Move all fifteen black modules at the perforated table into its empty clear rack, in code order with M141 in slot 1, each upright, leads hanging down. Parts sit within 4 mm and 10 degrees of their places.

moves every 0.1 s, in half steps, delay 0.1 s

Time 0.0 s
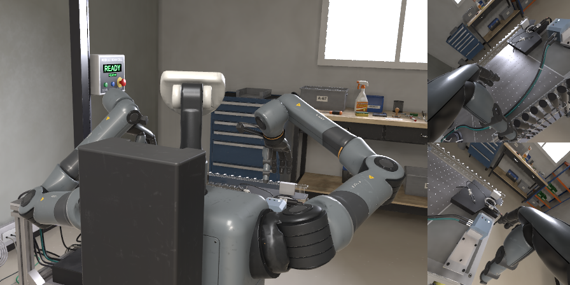C512 R548593573500600500544500590096t517487622i529606624m506607625r482607621e595570487 L447590587500600500457500410096t517513622i529394623m506393625r482393621e389608526

hold
R500496500 L500496500
R500488500e500488500 L500488500e500488500
R500478500e500478500 L500478500e500478500
R500468497e500468500 L500468500e500468500
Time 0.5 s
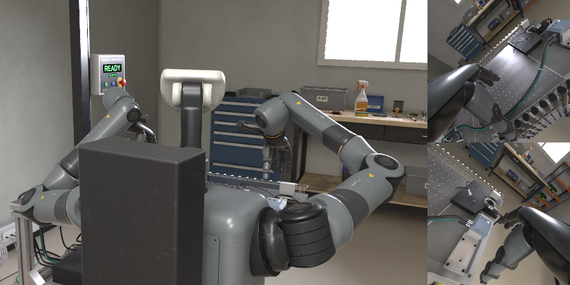C512 R548589573500600500544500590096t517487622i529606624m506607625r482607621e595567487 L447586587500600500457500410096t517513622i529394623m506393625r482393621e389605526

R501458498e500460500 L501458498e500460500
R500448500e499452502 L501450498e500452503
R500448500e497452500 L498448499e500452503
R500456500e500458500 L498454499e500456503
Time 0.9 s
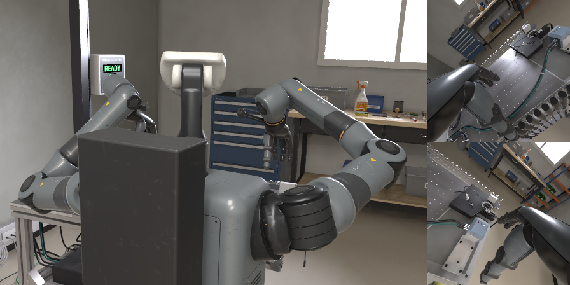C512 R548580573500600500544500590096t517487622i529606624m506607625r482607621e595558487 L447577587500600500457500410096t517513622i529394623m506393625r482393621e389595526

R500460500e500460500 L500458500e500460500
R500458500e500460500 L502460501e500460500
R501462498e500462500 L500462500e498462499
R501464498e500464500 L501464498e498464499
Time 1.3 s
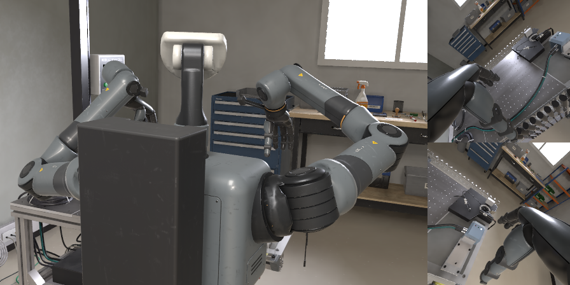C512 R548571573500600500544500590096t517487622i529606624m506607625r482607621e595549487 L447568587500600500457500410096t517513622i529394623m506393625r482393621e389586526

R500464500e500464500 L501464498e500464500
R500462500e500464500 L500464500e500464500
R500464500e500462500 L500464500e500464500
R500464500e500464500 L500464500e500466500
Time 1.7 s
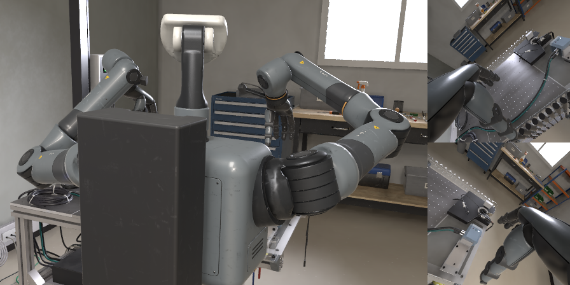C512 R548563573500600500544500590096t517487622i529606624m506607625r482607621e595541487 L447560587500600500457500410096t517513622i529394623m506393625r482393621e389578526

R500464500e500464500 L500464500e500466500
R500466500e500466500 L500466500e501466498
R500464500e500462500 L500464500e500464497
R500460500e500460500 L501460498e498460499
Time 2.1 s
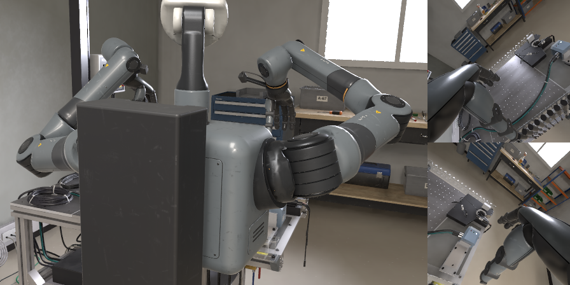C512 R548554573500600500544500590096t517487622i529606624m506607625r482607621e595533487 L447551587500600500457500410096t517513622i529394623m506393625r482393621e389570526

R501460498e500462500 L500460497e500462500
R500460497e500462500 L498460499e500462500
R500464500e500462500 L500464500e500462500
R500464500e500462500 L500464500e500462500
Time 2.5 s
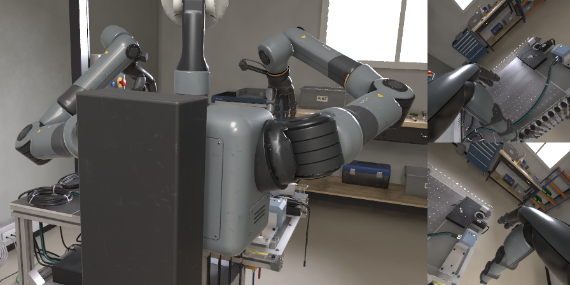C512 R548547573500600500544500590096t517487622i529606624m506607625r482607621e595525487 L447543587500600500457500410096t517513622i529394623m506393625r482393621e389562526

R500468500e501466498 L500468500e500468497
R500478500e503472500 L500476500e499474494
R500490500
hold
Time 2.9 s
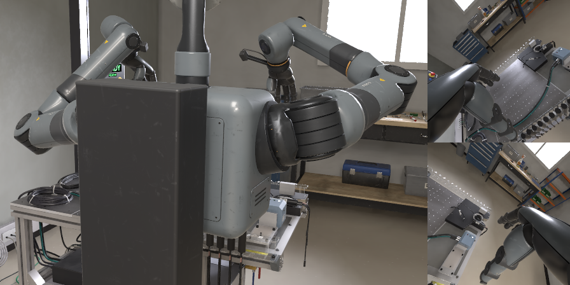C512 R548542573500600500544500590096t517487622i529606623m506607625r482607621e595519487 L447539587500600500457500410096t517513622i529394623m506393625r482393621e389557525

hold
R500496500
hold
hold
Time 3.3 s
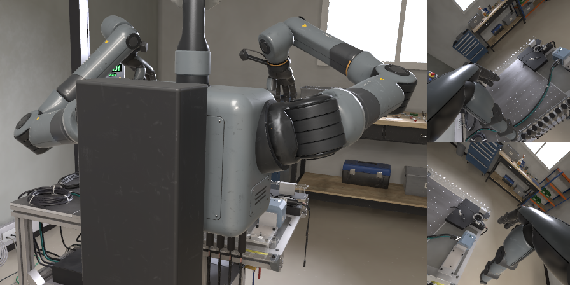C512 R548542573500600500544500590096t517487622i529606623m506607625r482607621e595519487 L447539587500600500457500410096t517513622i529394623m506393625r482393621e389557526

B500500497
B499500490
B499500479
L503498500 B498500469
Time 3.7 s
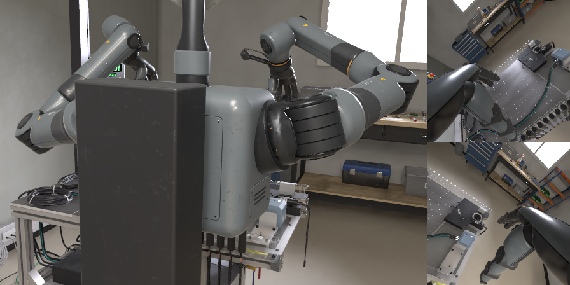C512 R551542571500600500546500589096t517487622i529606624m506607625r482607621e596519484 L450539588500600500455500411096t517513622i529394623m506393625r482393621e391557528

R504500498 B497500459
R505500496 B497500452
L502498497 B496500445
B496500438
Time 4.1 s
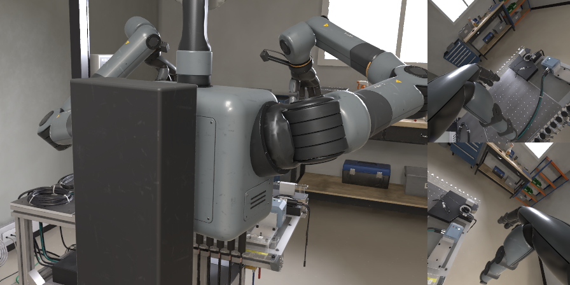C512 R571542557500600500560500580096t517487622i529606623m506607625r482607621e601519466 L474539590500600500441500419096t517513622i529394623m506393625r482393621e404557539

R501500498 L501498498 B496500432
B495500427
L503500500 B494500423
B494500420
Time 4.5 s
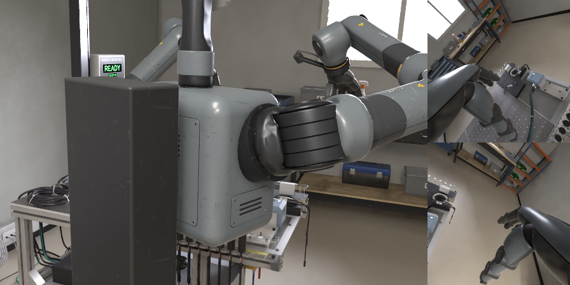C512 R591542537500600500574500567096t517487622i529606623m506607625r482607621e603519439 L503539588500600500426500432096t517513622i529394623m506393625r482393621e426556552

L500498497 B495500418
B495500417
B494500418
B494500420
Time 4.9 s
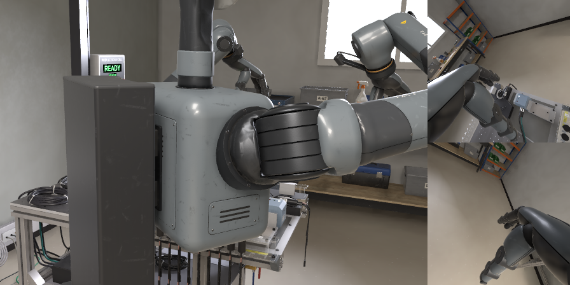C512 R610542507500600500588500547096t517487622i529606623m506607625r482607621e598519409 L537539578500600500412500452096t517513622i529394623m506393625r482393621e454556562

B495500423
B495500427
B495500432
B496500439
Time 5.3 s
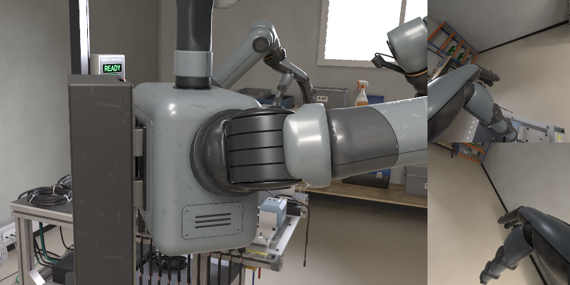C512 R621542472500600500597500524096t517487622i529606623m506607625r482607621e587519383 L567539559500600500403500475096t517513622i529394623m506393625r482393621e480556564

B496500446
L499500502 B497500454
R499498502 B497500463
B498500471
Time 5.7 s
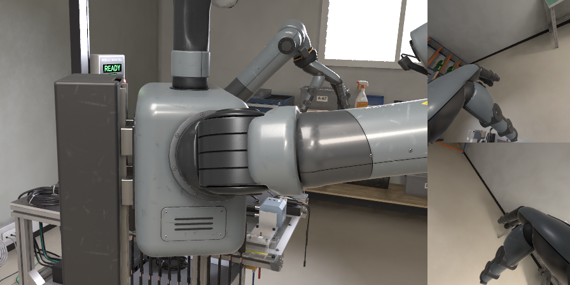C512 R623542454500600500599500512096t517487622i529606624m506607625r482607621e577519368 L580538547500600500401500487096t517513622i529394623m506393625r482393621e497556562

R498500503 L498500503 B499500481
B499500491
R499500504 L498500503 B501500499
B506500503
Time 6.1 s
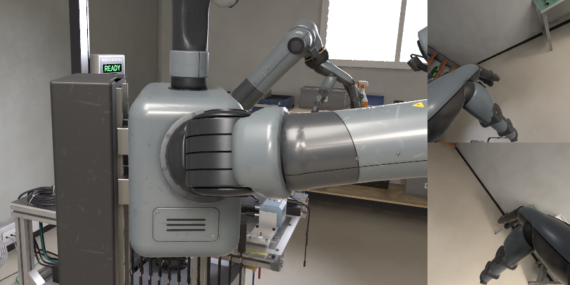C512 R623542449500600500600500509096t517487622i529606623m506607625r482607621e574519364 L584538543500600500400500491096t517513622i529394623m506393625r482393621e502557561

B512500507
R506502499 B518500511
B524501514
B529501516
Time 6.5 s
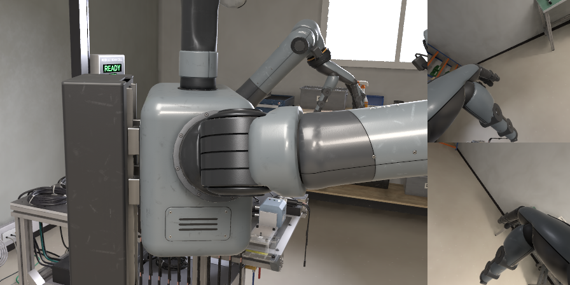C512 R632542455500600500599500512096t517487622i529606623m506607625r482607621e583519368 L589538547500600500401500487096t517513622i529394623m506393625r482393621e506557562

B534501517
B539501518
B545501522
R504502501 L504502501 B549501524
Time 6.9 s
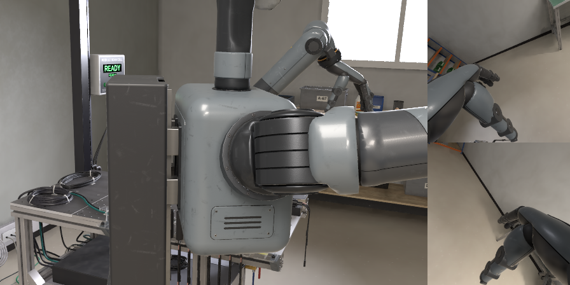C512 R645541465501600500599499517096t517487622i529606624m506607625r482607621e604519376 L598538555501600500402501482096t517513622i529394623m506393625r482393621e515557566

B553501525
B558502528
R500500503 B562502530
B563502530
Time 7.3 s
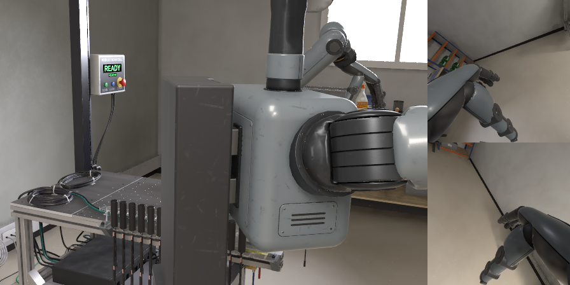C512 R667542482500600500597500525096t517487622i529606623m506607625r482607621e633519390 L612538568500600500403500474096t517513622i529394623m506393625r482393621e528557572

B566502529
B569502532
B570502533
B570502534
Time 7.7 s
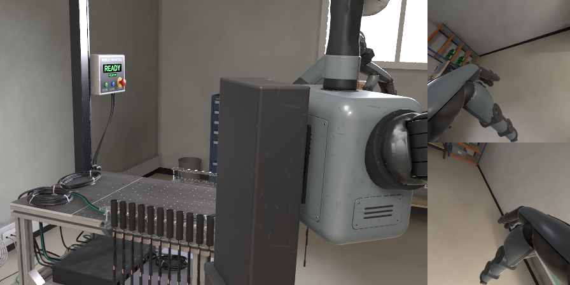C512 R694542507500600500593500536096t517487622i529606623m506607625r482607621e666519409 L630539587500600500407500464096t517513622i529394623m506393625r482393621e544557580

B572503534
B572503534
L497500500 B572503533
B570502531
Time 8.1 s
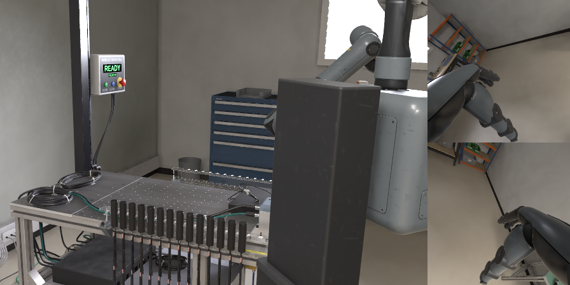C512 R713542531500600500590500544096t517487622i529606623m506607625r482607621e698519434 L642539604500600500411500455096t517513622i529394623m506393625r482393621e559557591

B569502531
B567502532
B564502532
B562502529
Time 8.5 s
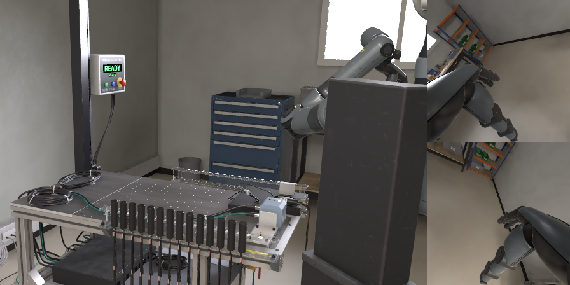C512 R734542561500600500584500554096t517487622i529606623m506607625r482607621e726519459 L655539626500600500416500446096t517513622i529394623m506393625r482393621e573557602

B559502527
B555502526
B550502523
L497498498 B546501520
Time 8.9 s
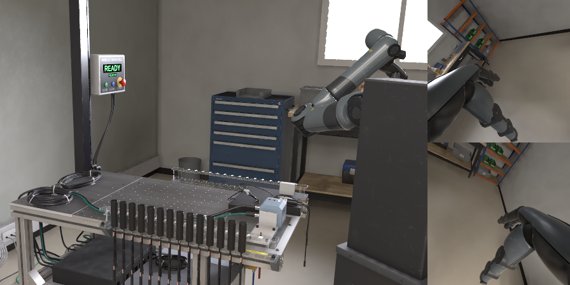C512 R747542584500600500580500560096t517487622i529606623m506607625r482607621e748519483 L663539642500600500421500439096t517513622i529394623m506393625r482393621e583557612

B541501517
R498498496 L498498496 B536501517
B531501515
L498498499 B525501511
